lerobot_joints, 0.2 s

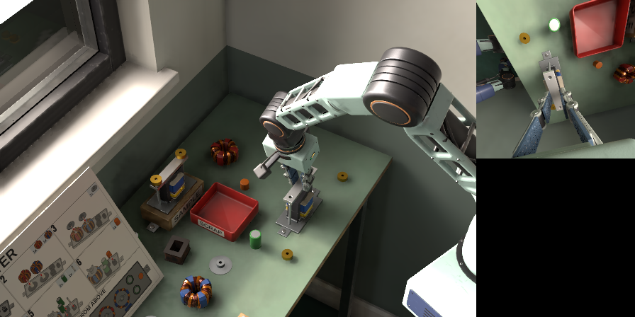R joints -59 35 -41 115 6 38 88, 459 107 876, 12 -29 -95, 94 35 1, 21. Torso joints 327. Camera -369 867 2120, 56 -40 -72, -61 -80 -3
{"j1.pos": -58.8, "j2.pos": 35.3, "j3.pos": -41.0, "j4.pos": 114.8, "j5.pos": 6.3, "j6.pos": 37.7, "j7.pos": 87.8, "grip.pos": 15, "t1.pos": 327.4}

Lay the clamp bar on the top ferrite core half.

{"j1.pos": -58.6, "j2.pos": 35.8, "j3.pos": -40.7, "j4.pos": 114.9, "j5.pos": 6.6, "j6.pos": 37.1, "j7.pos": 87.8, "grip.pos": 8, "t1.pos": 327.4}
